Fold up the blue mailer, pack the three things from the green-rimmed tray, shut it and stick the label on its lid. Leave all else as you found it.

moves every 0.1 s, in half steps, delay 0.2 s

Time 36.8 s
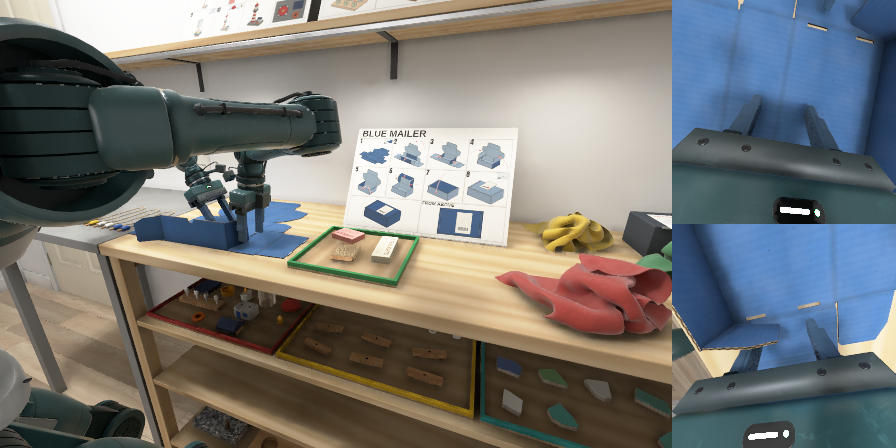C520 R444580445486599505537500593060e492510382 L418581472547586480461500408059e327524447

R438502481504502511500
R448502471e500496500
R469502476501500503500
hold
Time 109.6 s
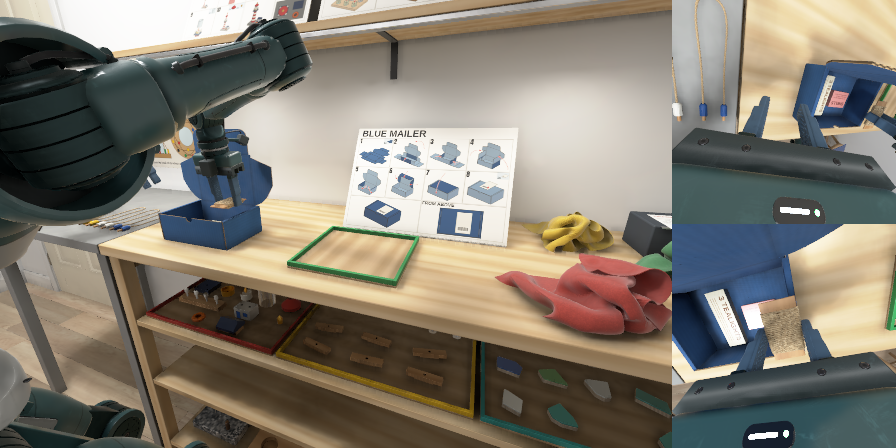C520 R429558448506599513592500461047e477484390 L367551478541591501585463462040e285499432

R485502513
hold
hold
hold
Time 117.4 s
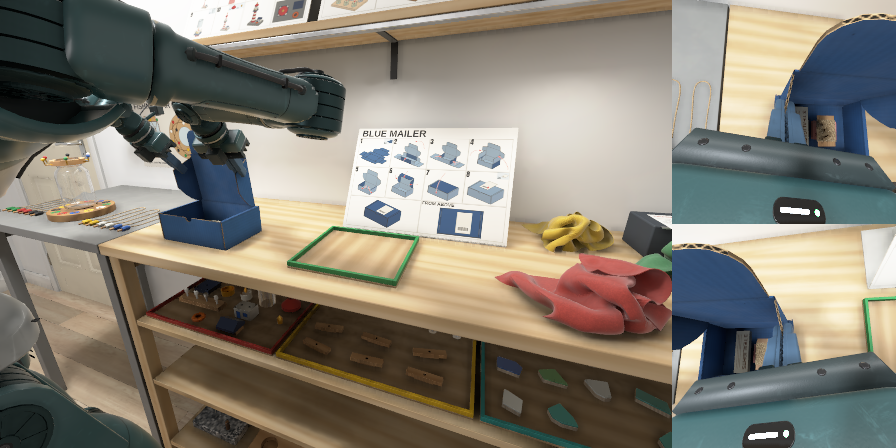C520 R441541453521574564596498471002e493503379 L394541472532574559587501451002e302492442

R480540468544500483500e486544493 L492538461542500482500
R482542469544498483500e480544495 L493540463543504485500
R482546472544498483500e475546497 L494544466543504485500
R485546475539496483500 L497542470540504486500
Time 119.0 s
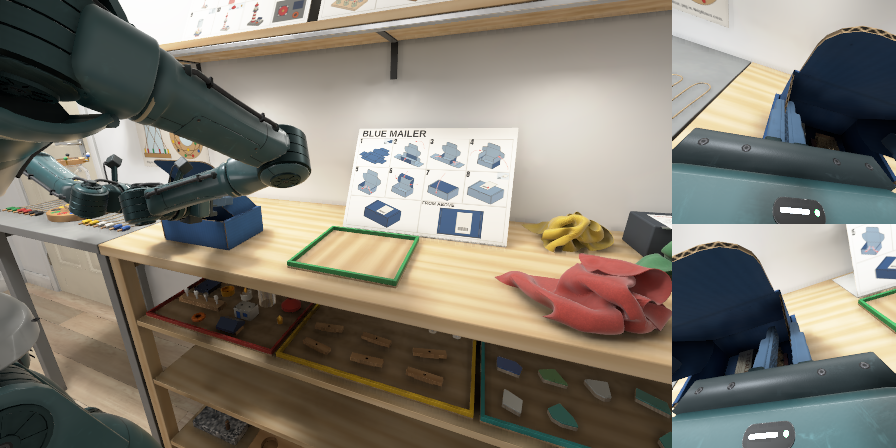C520 R433554442543519588589506456018e480521382 L391553460534517593594493467002e310516439

R460450445424492526489e507464512 L492506503
R453438449422498529500e485470526 L492506503
R448426455424500530488e466470539
R458420478434500526500e467452542
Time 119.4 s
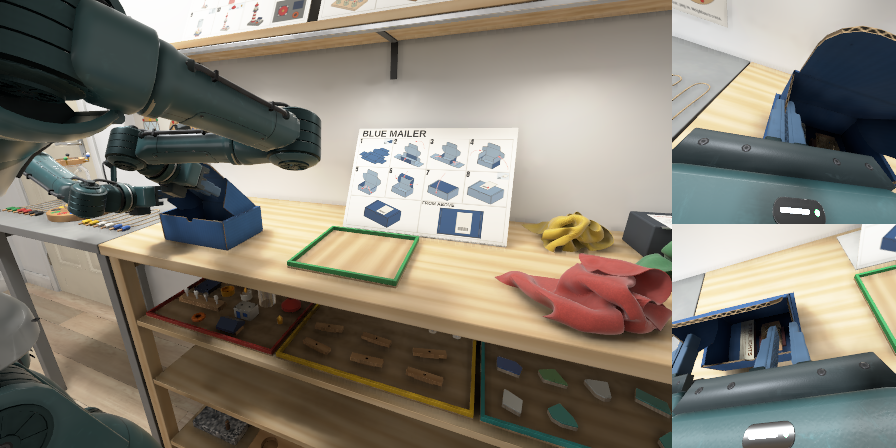C520 R428546433531562573592500461011e485513382 L391553460535517592594493466002e309516439

R471420501444498520500e482418538
R488434525455498516500e494410526
R501456540464500514500e500422513
R513490553474502512500e505442504
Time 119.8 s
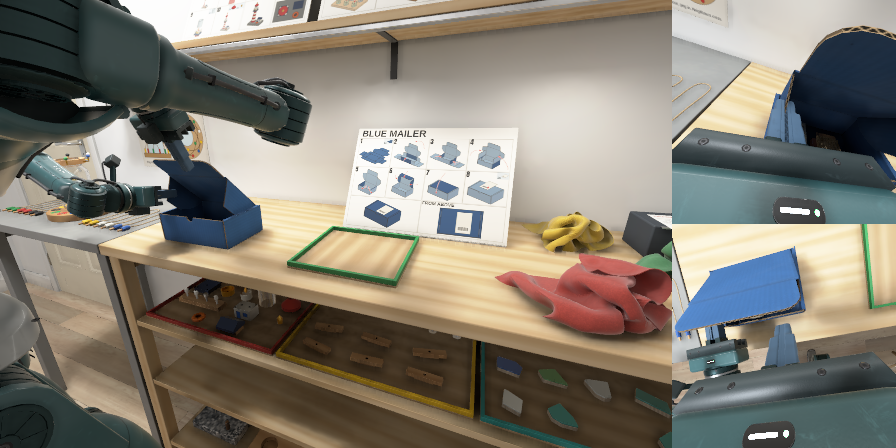C520 R419530428515593535593500462000e480502390 L391553460535517592594493466002e308516439

R521518559480502508500e504456502
R519524544489500504500e502472501
R508512521
R500502504500500500500
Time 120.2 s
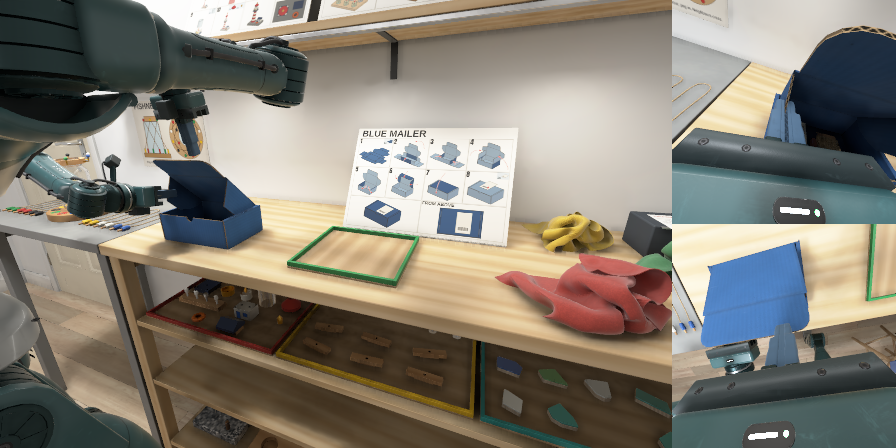C520 R421527438506599515592500462000e480489392 L391553460535517592594494466002e308516439

hold
R500502500
R500510491500502500500
R498520481497504501500
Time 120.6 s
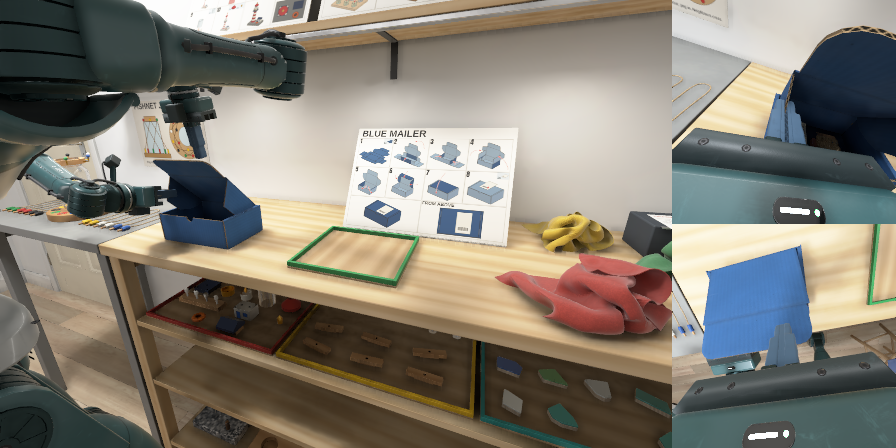C520 R422528441506599513592500462000e480487392 L391553460535517592594494466002e308516439

R494526475495502502500
R491530476495500502500
R492534480495500502500
R493538483494500504500 L496504503
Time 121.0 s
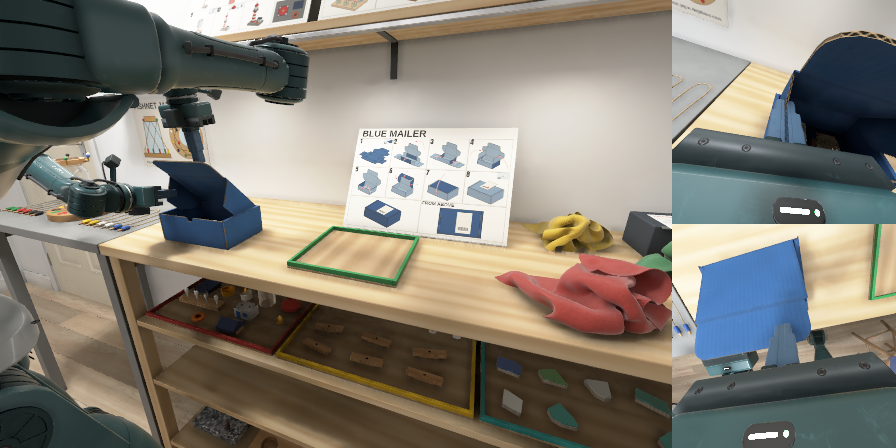C520 R422531438505599511592500460000e481490391 L391553460535517592594494466002e308516439

R495540487492500503500
R496542489492500503500
R498542495492500503500
R501542498492500503500
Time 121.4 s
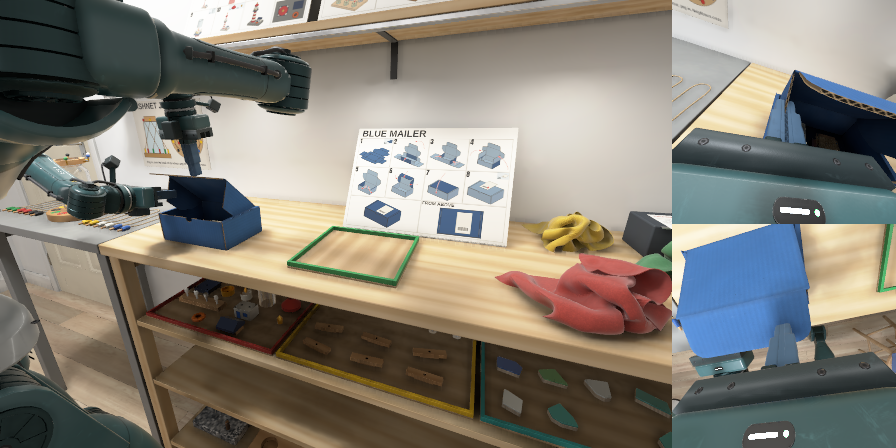C520 R420538434503600508592500461000e481494391 L390553460535516592594494466002e308516439

R502534501493500501500
hold
hold
hold
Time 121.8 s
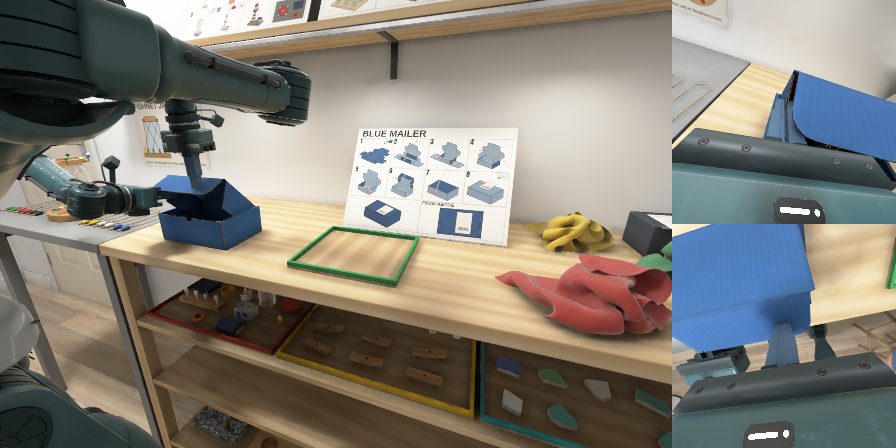C520 R420545434501600503592500460000e481498390 L390554460535517592594493466002e308516439

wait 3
R506480512496500503500
R512456526495500502500
R519460549495500502500
R523484558 L501504498496502500516
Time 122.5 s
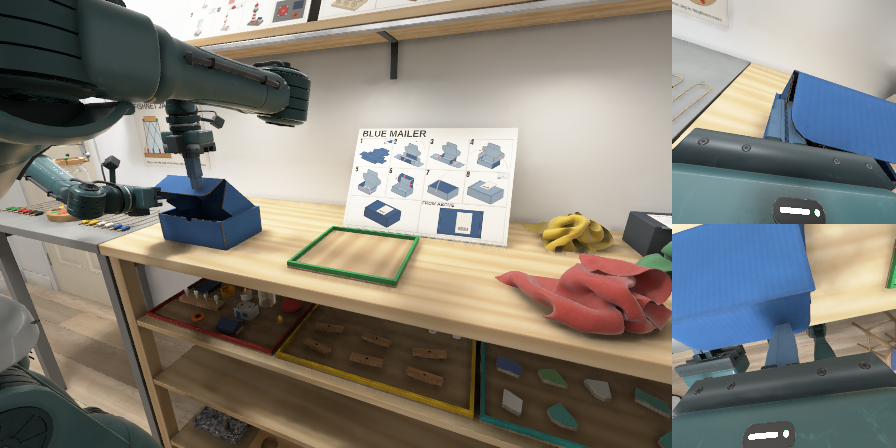C520 R421542435500600502592500460000e480496391 L390553460533517593594494467002e308516439

R516498541500500500500
hold
hold
L498498495
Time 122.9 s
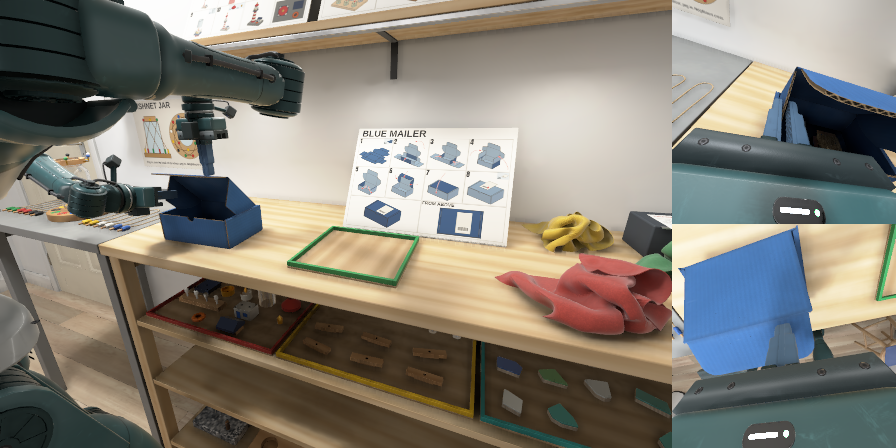C520 R425539444500600499592500461000e478494393 L390554460534519592594495467012e308516439

L486492469
L472486442499502502500e485504489
L460486441491508509500e463482489
L453492464482512518513
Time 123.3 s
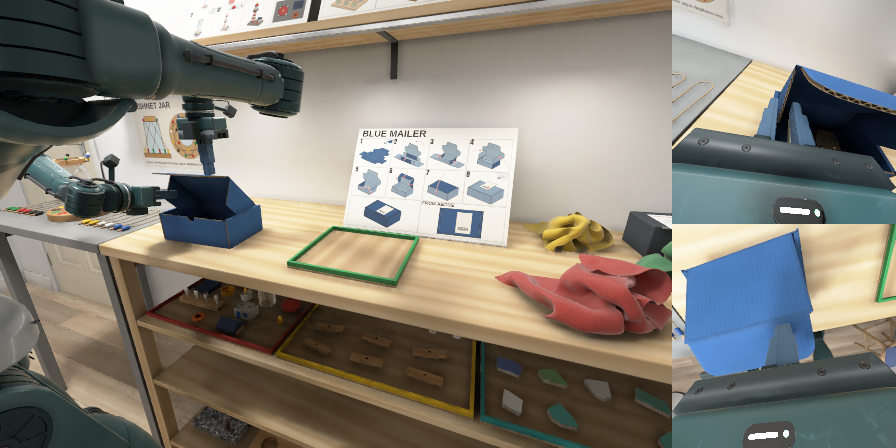C520 R425539444500600500592500461000e478494393 L389553458534519592594494466018e307517438

L436500509477510520500
L424506548473506516525
L436506569462502515500
L462502570453502515523e442420468
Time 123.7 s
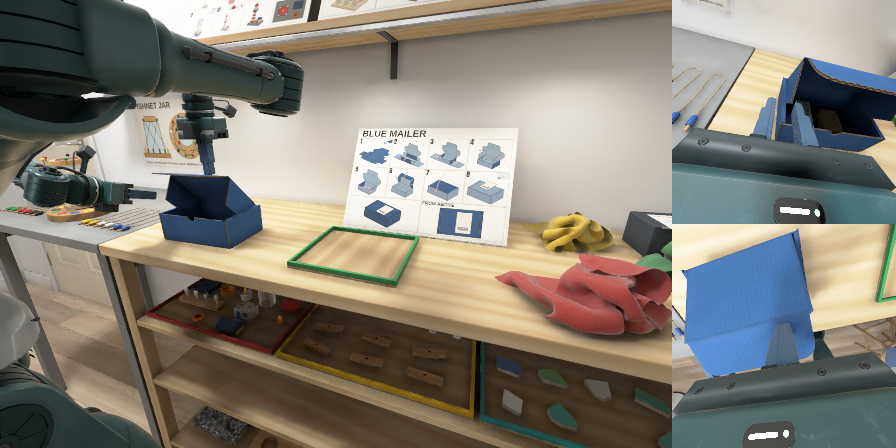C520 R425539444500600500592500461000e478494393 L379552451537533587592500461028e295509435

L490496562447502513500e477432491
L505492554446502512500
L514492549447504513515
L515492547447504513500
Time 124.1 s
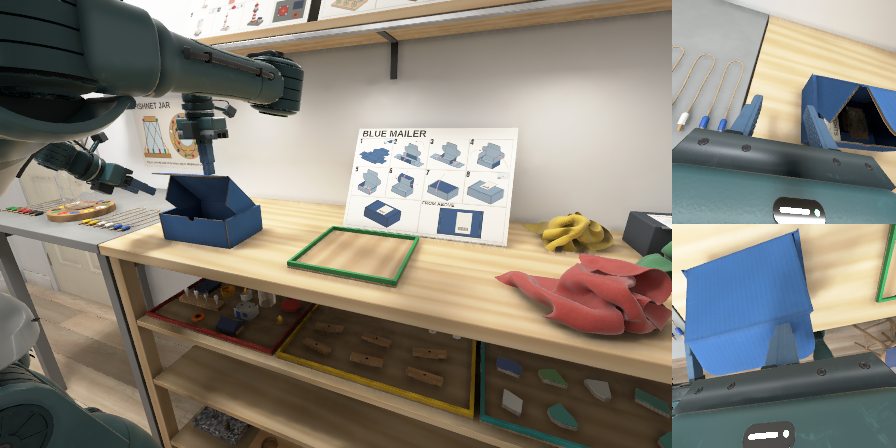C520 R424539444500600500592500461000e478494393 L370552466533565568591496459060e281490429

L518492546446502512500
L528490544446512505511e545488535
L545488546452530495500
L558488545457546479512
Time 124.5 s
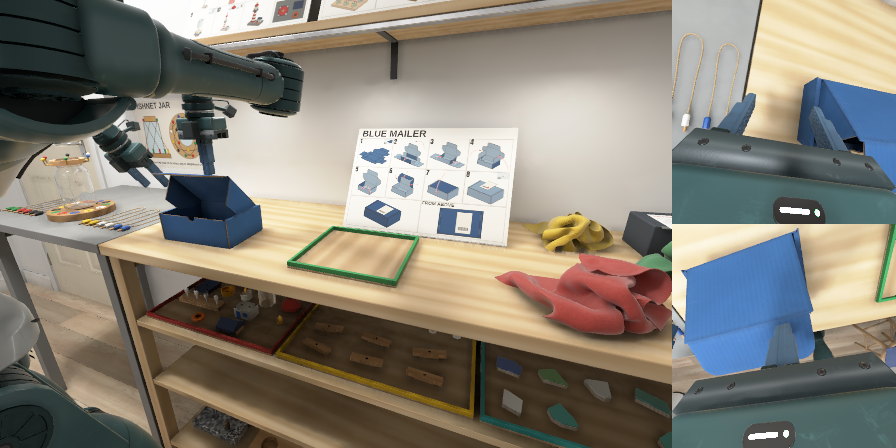C520 R424539444500600500592500461000e478494393 L373550476528586542591490460075e287484434

L572486545464556468500
L581490530475562459508
L589496509488564450500
L596508484501564443507
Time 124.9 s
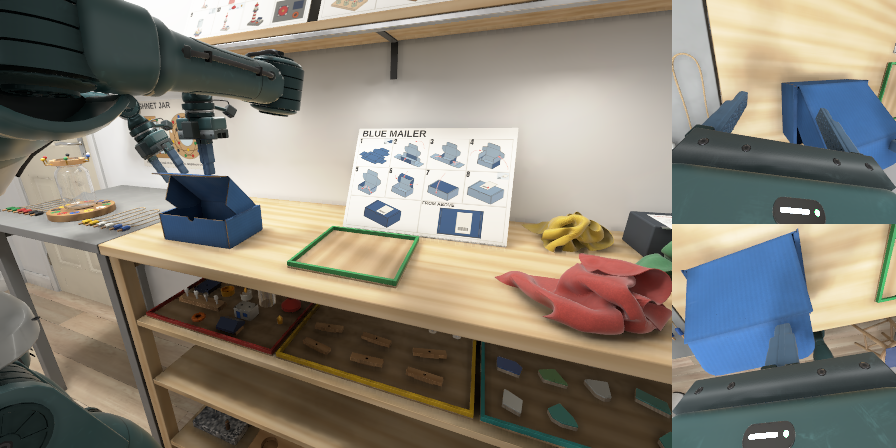C520 R425539444500600500592500461000e478494393 L387546486548587499569461439101e303489443

L599518461510562436500
L579520460512548446500
L536510480509522471500
L509502495
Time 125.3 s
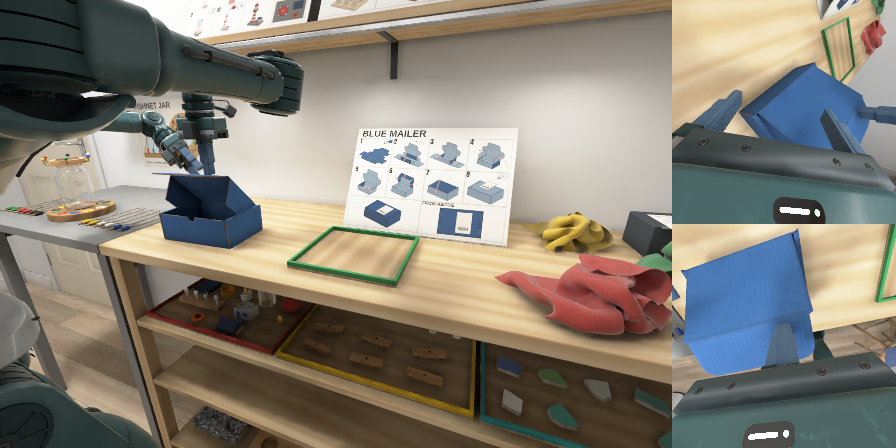C520 R425539444500600500592500461000e478494393 L405548483571565473521444420110e313502445

hold
hold
R496522494500496500500 L495510497499496502500
R493542486500492500500 L488522492499492502500e477504493
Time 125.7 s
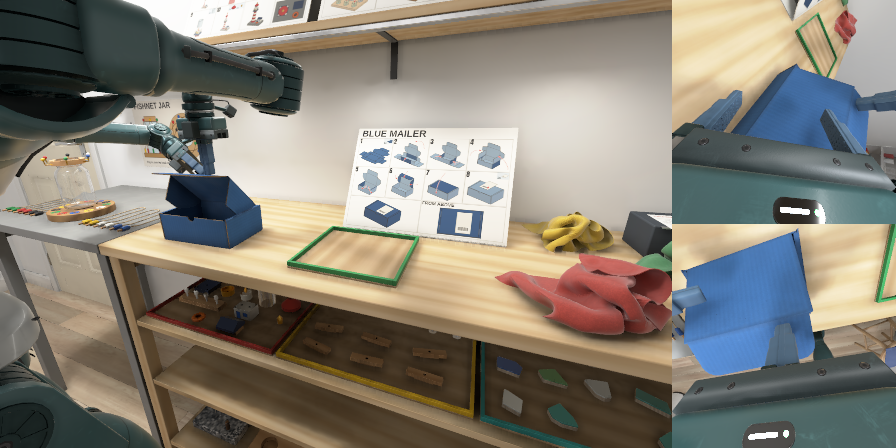C520 R425539444500600500592500461000e478494393 L410549480576557468506446416110e316506444

R493554481 L489532481e475506492
R493548483 L496536471e478512490
R497532488 L501536470e486514491
R499512497 L502534472e492512494
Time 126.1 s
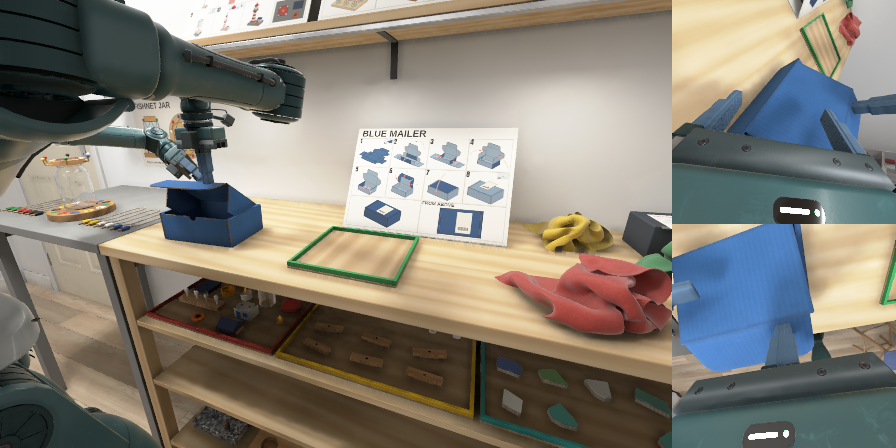C520 R423547441500600500593500464000e479499391 L408554477576557471509445417110e312508443

R501500503 L500520482
R500492504
R497482505
R488476501499500502500
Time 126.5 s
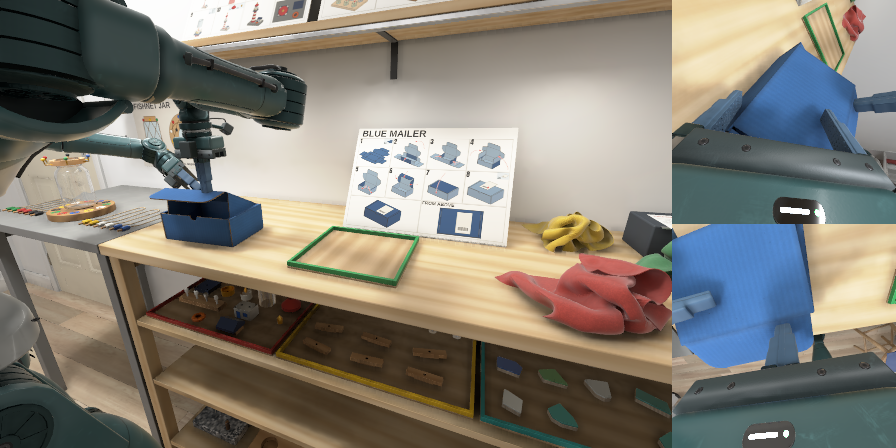C520 R423549440500600500593500464000e479499391 L408559473576558470509445417110e310510442

R454480485491498514500
R421486467483496527500
R403492456479496534500e476522509
R403492456478496536500e472528509
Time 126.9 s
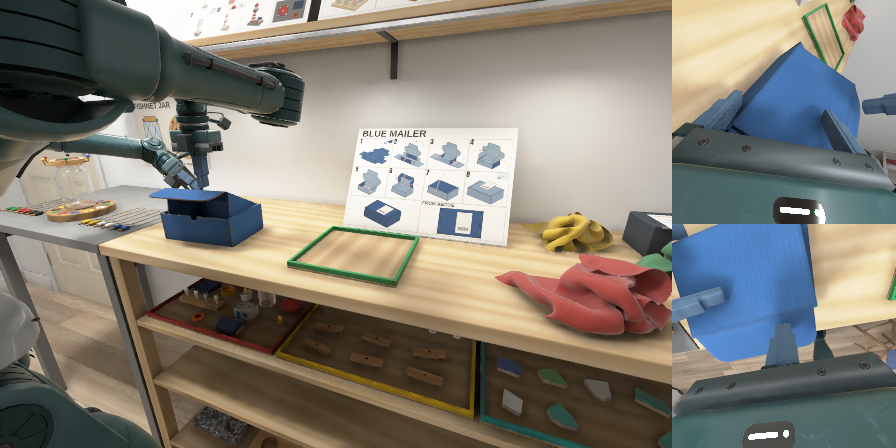C520 R419545440496600498593503464000e477498392 L408559473576558470509445417110e310510442

R410498461479496534500e474536503 L500502500
R423510466484496530500
R454536480490498517500
R480554491
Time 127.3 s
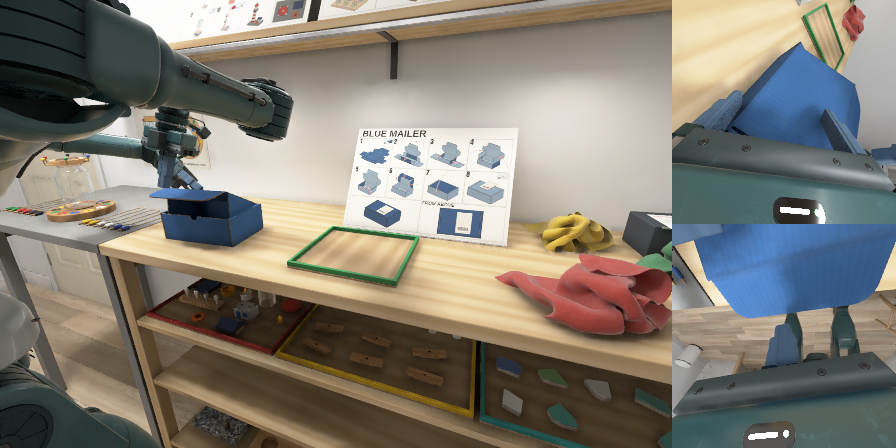C520 R399544431472594483592521465000e471505394 L408559473576557470509445417110e310510442

R496542498499500502500
hold
R500502500
hold
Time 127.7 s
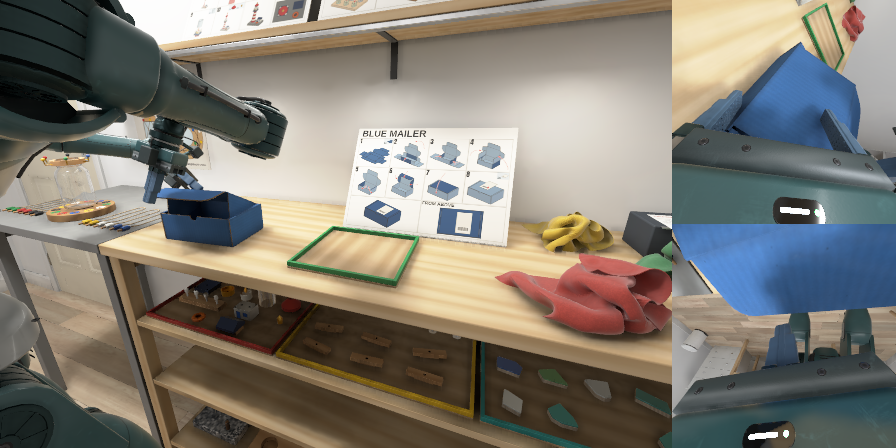C520 R393552428465591478590526465000e469511393 L408559473576557470509445417110e310510442

R501502503 L500500500
R509506513500496500500 L500496500
R515510525500492500500 L502492501
R512512526
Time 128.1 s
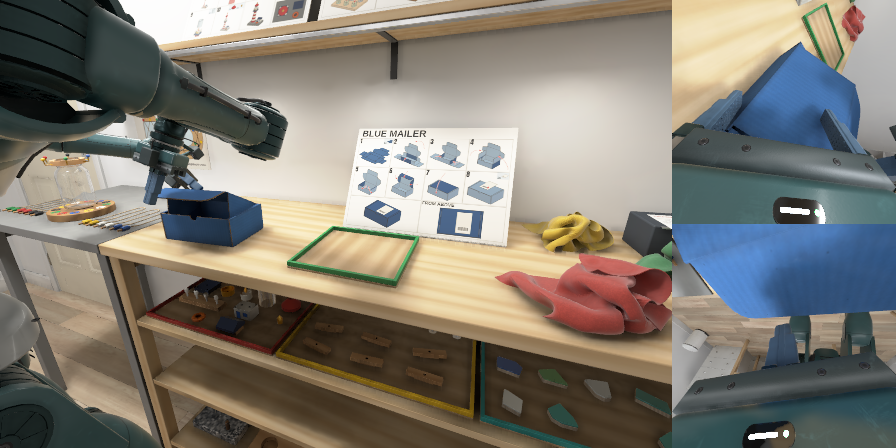C520 R393552429465591478590526466000e469512393 L408559473576557470509445417110e310510442

R506512520
R506516520
R509520527503502499500
R509524527506502496500
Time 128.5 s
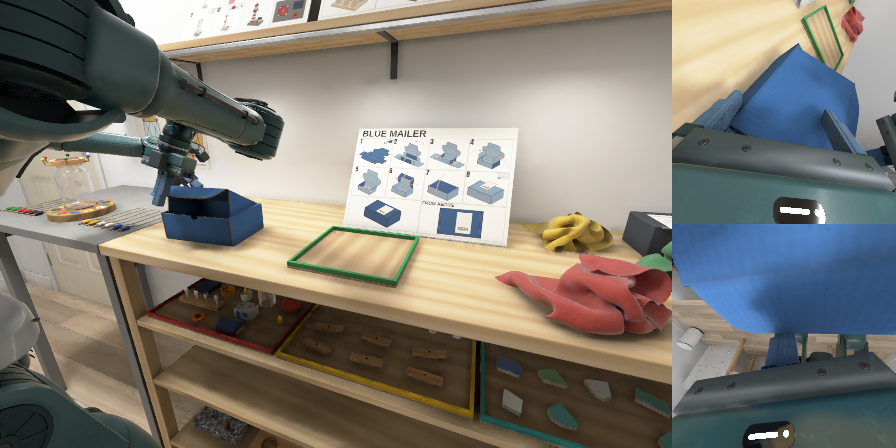C520 R395555433466591477591526469000e467512394 L408558473577557471509445417110e310509442

R510524529512504494500
R512520535519506493500
R514514540526508492500 L498508490
R518506546535510488500
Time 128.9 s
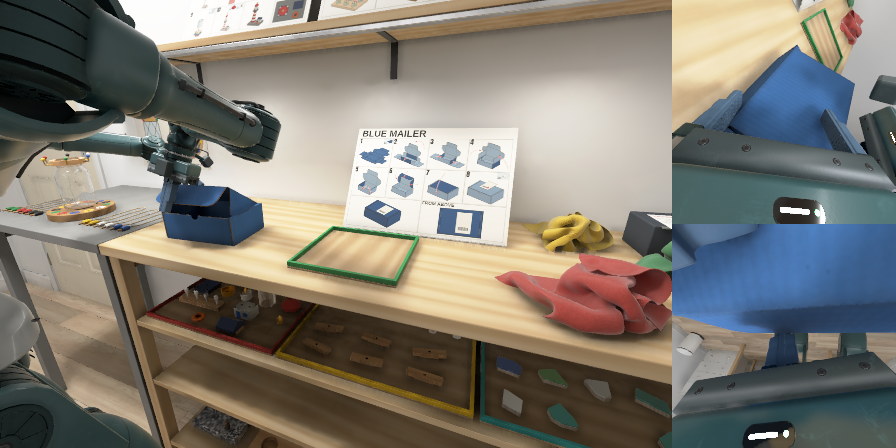C520 R396560437468593481591525469000e466513394 L408557474577557471510445417110e310509442

R518498551540512486500
R518488551543512485500
R515482547541512488500e518478500
R510486531528508493500
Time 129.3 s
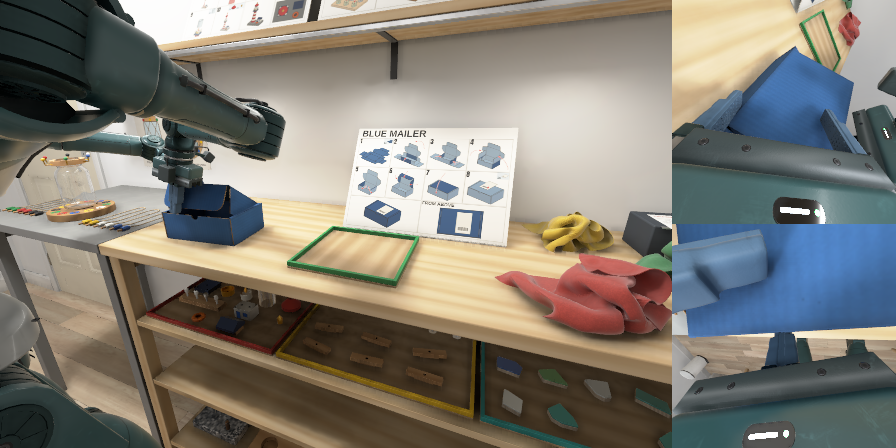C520 R399562445476597505592525468000e468512393 L408556474578556471509444417110e310509442

hold
hold
hold
R500502500503502499500 L499520502500498500500
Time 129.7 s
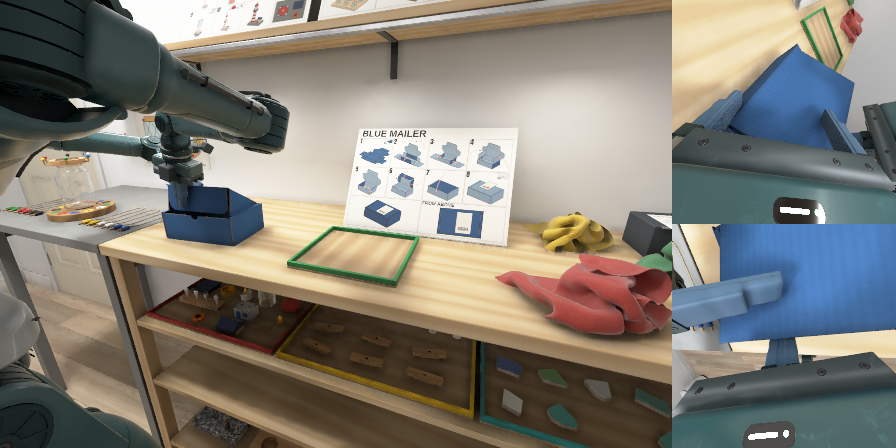C520 R400560450481596521591525468000e470509393 L408557473577557471509445417110e310509442

R497506496505502498500 L499534506500494500500
R495510491508502497500 L499538506
R496508485511502496500 L496534503
R492500474512504497500 L495532502
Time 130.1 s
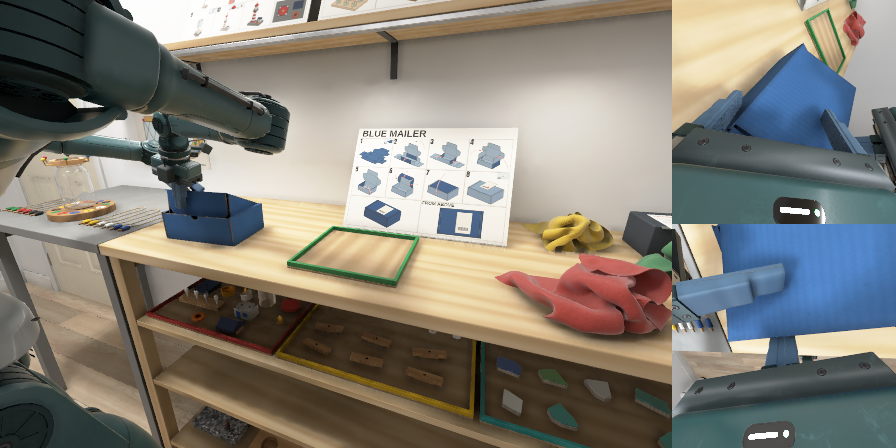C520 R400561449482596523591525468000e470509393 L408561474578557473511445417110e310511441

R489490464510504498500 L496534500
R485482457505502498500 L496532500
R488478461 L497530501
R490474471 L496530503
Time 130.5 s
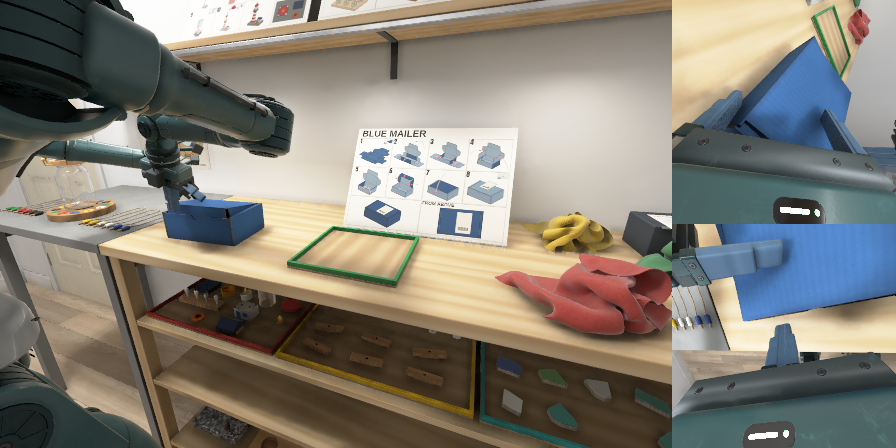C520 R398560443484594530591526468000e472510392 L408567475578557473511445417110e312514441

R492474479 L496526503
R496484489 L496516503
hold
hold
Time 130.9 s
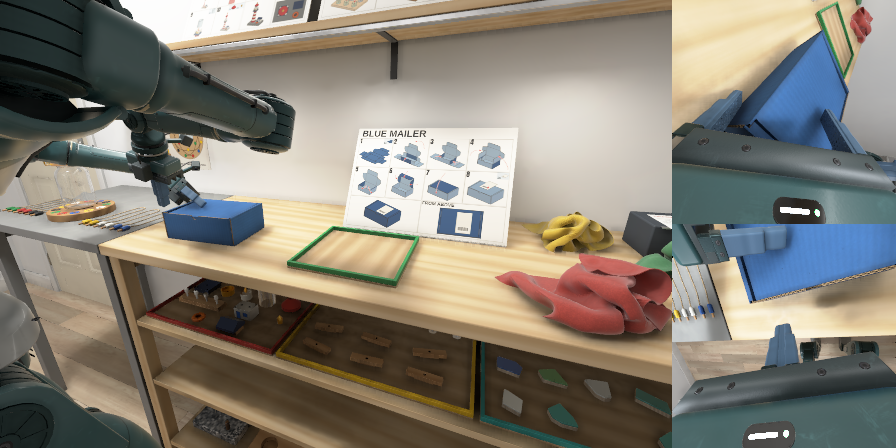C520 R396555437485594531591525468000e473509392 L407571475578556472511445417110e314516440

hold
R500500500
R521494497498500495510 L498504510
R563480493493500486507e532468493 L500488518503498504500
R596470490491500478509e546454487 L499462526e500472513
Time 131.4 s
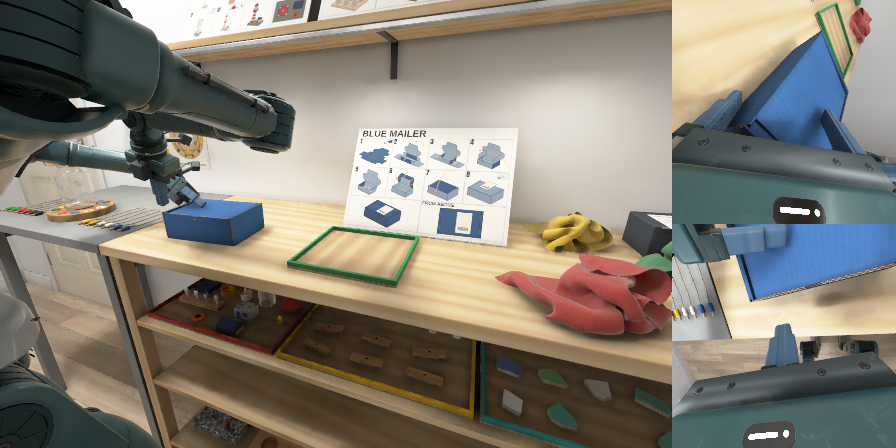C520 R396555437485594530591525468000e473509392 L407571475578556472510444418110e314516440

R604468487491500476500e549456481 L495434524
R602466486491500473508 L486418520
R604466487491500473500 L478412514
R604466487490500475505 L478426509498490513491
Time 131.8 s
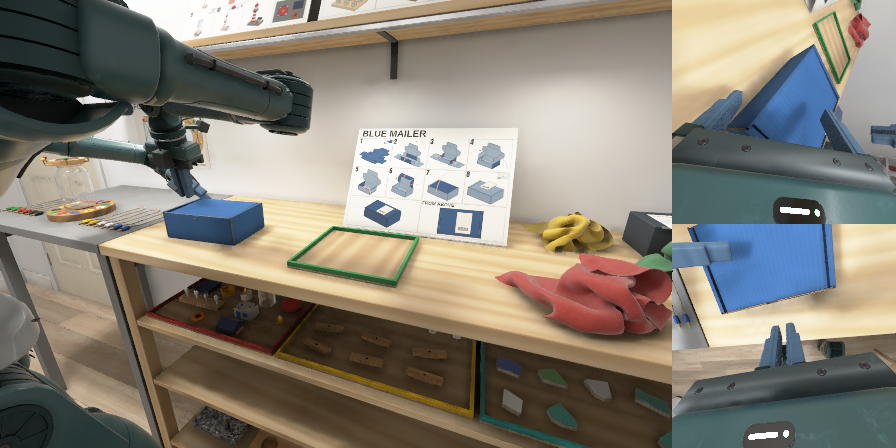C520 R415549435499597525594509467012e482501389 L407561479578557473512445417110e313512442

R605466488490500475500 L485458504499470535500
R604466487490500475504 L490484498499454553485
R599468487490500475500e536458471 L489496495498448559500e503416512
R599468487490500475504e532446471 L488498492498446561488e529414518
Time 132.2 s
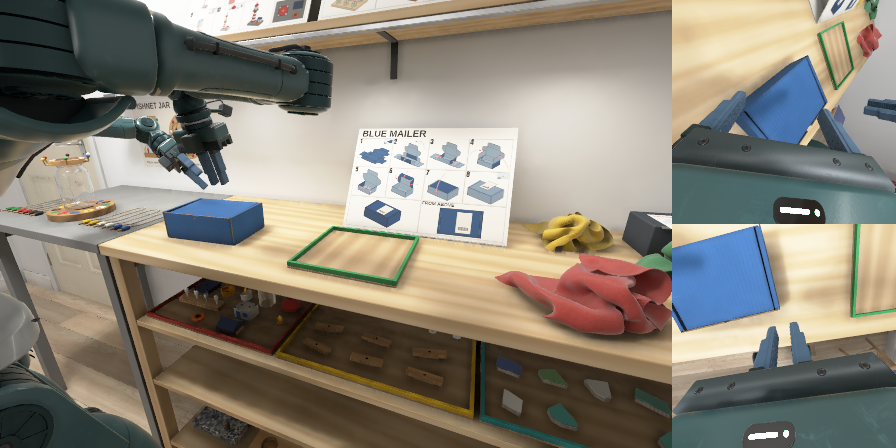C520 R437541432517597518594490467021e490494384 L403549481570570484532449420097e307501443

R601464488491500473500e528432469 L485500489497444563500e526450510
R604462487491500473504e527438466 L484498488498442565488e574430517
R604464487490500475500e522440464 L483498485497440567500e598424518
R585472489492500480500e516454470 L486492491501452554500
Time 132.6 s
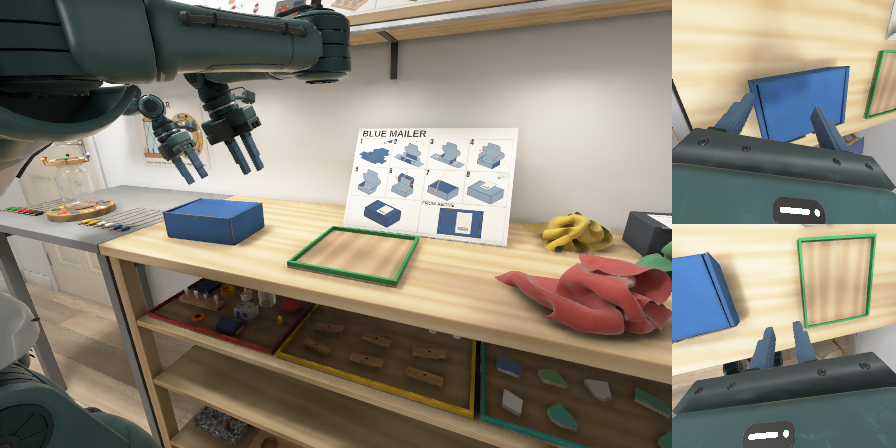C520 R461533428536593510590468469029e499480375 L399549478529596505582478448071e315483447

R545484495496500489500e508476484 L493498492500474529500
hold
hold
hold
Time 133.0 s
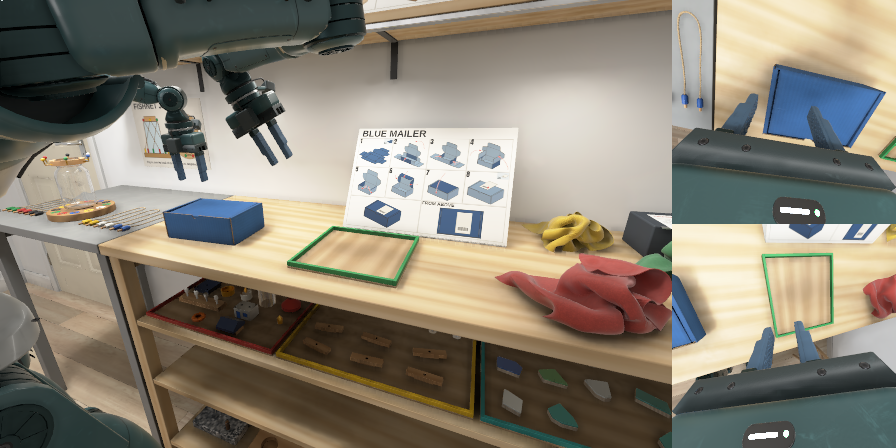C520 R473529427544589507587460471029e501474371 L398548477503600509595500467070e327475448

hold
R500500500
L501502498
hold
L501500498
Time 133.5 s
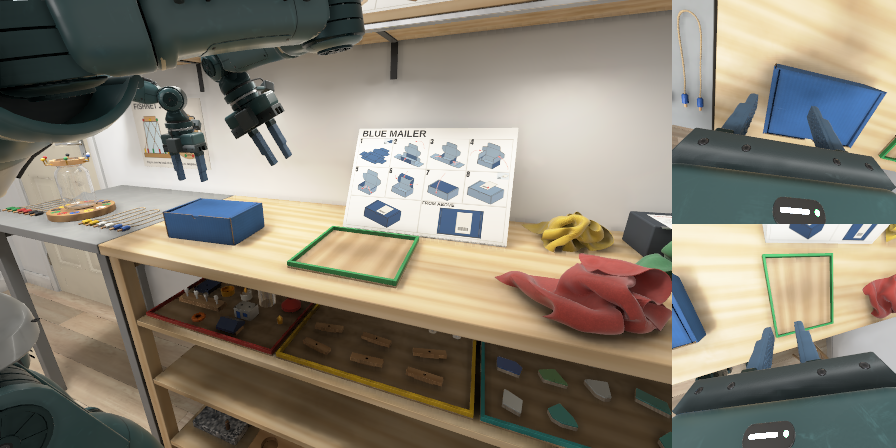C520 R472529427544589507587459471029e501474371 L398548477503600509595500467070e327475448

hold
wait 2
B500499500
B500495501
B499491503
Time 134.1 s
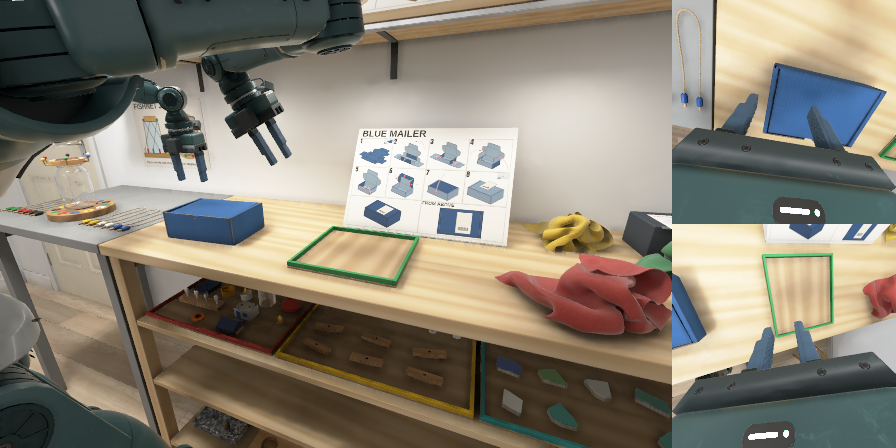C520 R472529427544589507587459471029e501474371 L398548476503600509594500467070e327475448

B499487505
B499483506
B499479507
B498476508
